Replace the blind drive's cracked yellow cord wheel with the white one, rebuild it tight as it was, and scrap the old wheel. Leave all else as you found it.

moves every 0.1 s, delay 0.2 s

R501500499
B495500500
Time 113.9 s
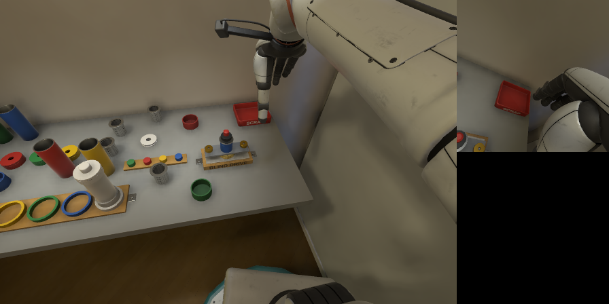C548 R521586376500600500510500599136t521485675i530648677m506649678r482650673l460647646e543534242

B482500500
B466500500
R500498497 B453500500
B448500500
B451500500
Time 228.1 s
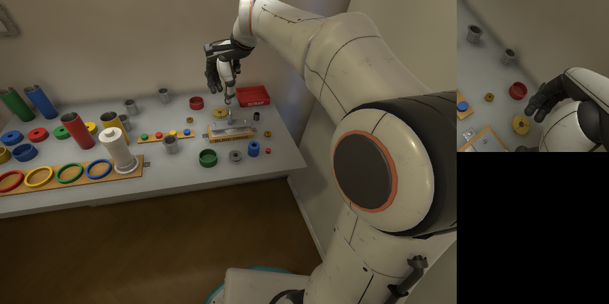C548 R489605408501600500446500584053t521529677i534604678m509604678r486558593l470555584e534537283

R465529512501484502500
R465530512501486502500
R467530511501488501500
R474527509501491501500
R482523506501494501500
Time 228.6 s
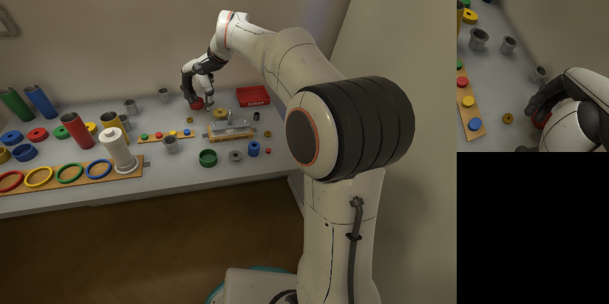C548 R468622415501600500423501563053t521529677i534604678m509604678r486558594l470555584e527545300

R491513503
R497504500
R501500499500500501500
hold
hold
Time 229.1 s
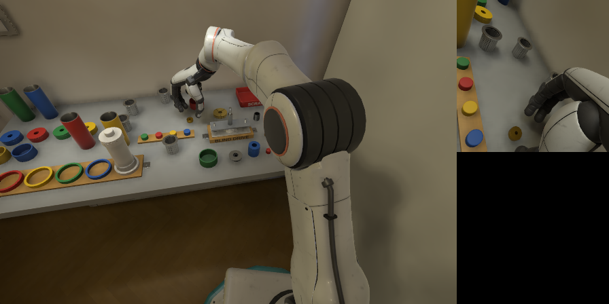C548 R463629417500600500419500559053t521529677i534604678m509604678r486558594l470555584e525548304

R499507495t500503500i500496500m500497500
R497515492t500505500i500494500m500495500
R496518493t500505500i500494500
R499513497t500504500i500494500m500495500
R501507499t500504500i500494500m500495500
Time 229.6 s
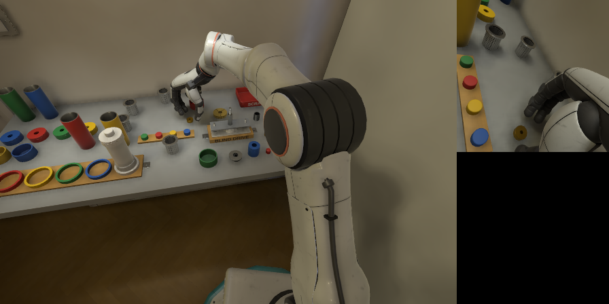C548 R462634415500600500419500559045t522533677i534599678m509600678r486558594l470555584e524548304

Rt500504500i500494500m500495500
Rt500504500i500494500m500495500
Rt500504500i500494500m500495500
Rt500504500i499494500m500495500
Rt499505500i499494500m500495500
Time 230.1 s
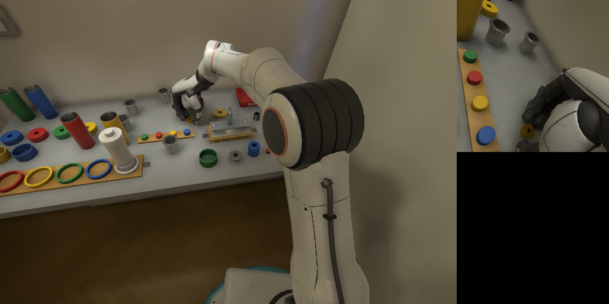C548 R462637415500600500419500559031t522539677i534590678m509592678r486558594l470555584e524548304

Rt499505500i500494500m500495500
Rt500505500i500493500m500495500
Rt501500500i500498499m500495500
Rt500502500i500497499m500499500
Rt501508498i499496499m499498499r500500499l500500499
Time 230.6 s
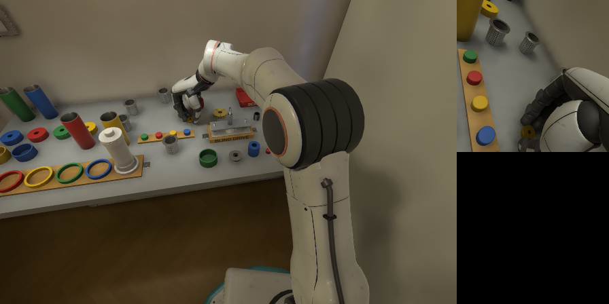C548 R462637415500600500419500559018t521544677i534581679m509585678r486558594l470555584e524548304

Rt501514496i499494498m499497498r500500496l500500496
Rm500496498l501500496
Ri499493498m500495498r500500496l501501496
Ri498492498m500494498r500500496l501501496
Rr500501496
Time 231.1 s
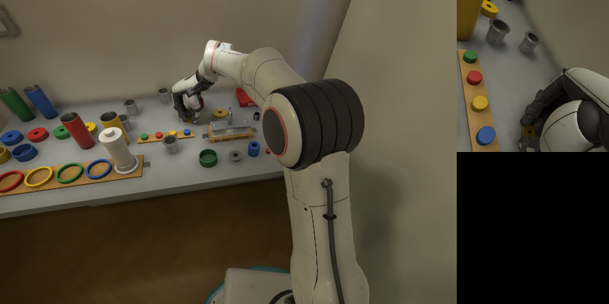C548 R462637415500600500419500559015t521546676i534581678m509584678r486557590l470556581e524548304

R501498498t501512497r500501496l500501497
R503492496r500501496l500501497
R508484493500501500500t501513497r500501496l500501497
R518475486500503501500t501514496i498492497m500494497r499501496l500501497
R528470478500505501500r499501497
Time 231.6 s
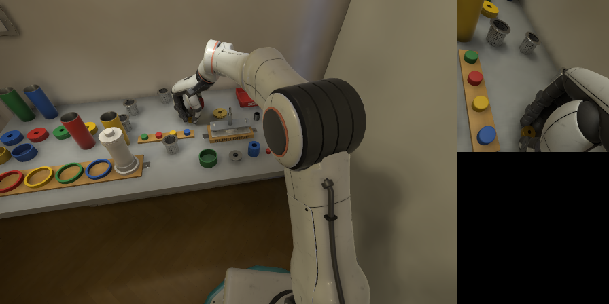C548 R463634414500600500419500559015t521546676i534580679m509584678r486558583l470558575e525546302

R535467473500507500500t501515496i498491497m500493497r499502498l500501498
R536469472500508499500l500501499
R535476472499507499500r500502499
R531486475499505499500
R523500482499503499500t502516496
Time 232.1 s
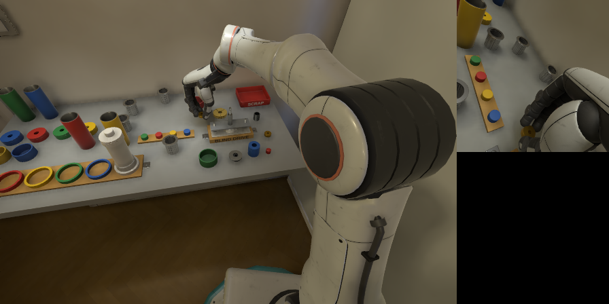C548 R478619403499600502427498568015t520546676i534580679m509584678r485560580l469559572e534536282

R512510490
R504511496498501499500
hold
R501499499500500500500
hold
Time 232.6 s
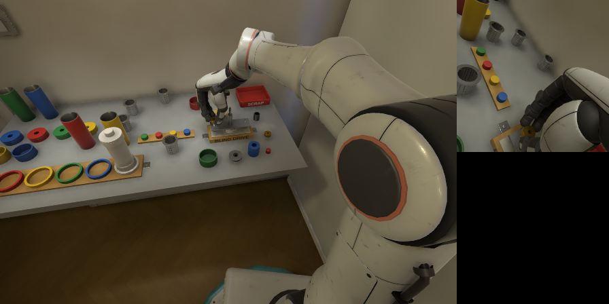C548 R486621396500600500430500571014t520546677i534580679m509584678r486561579l469559572e536535277

hold
R500499500
R500500500
R500503500
R500504499
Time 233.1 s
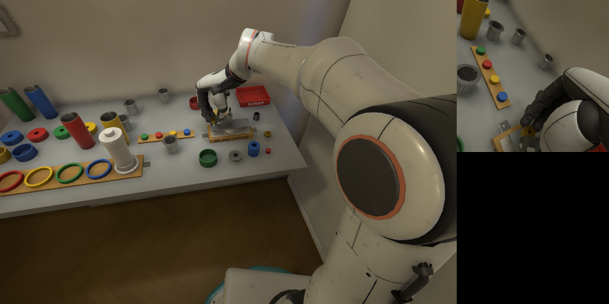C548 R486621396500600500430500571014t520546677i534580679m509584678r486561579l469559572e536535277

R501503499
hold
hold
hold
R500502500
R500505500500502500500
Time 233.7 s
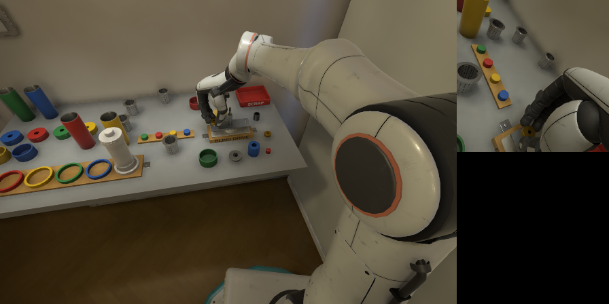C548 R486623396500600500430500571014t520546677i534580679m509584678r486561579l469559572e536535278

R501505499500510500500
R501502499500519500500
R501501499500523500500
R500501499500523500500
R500501499500522499500
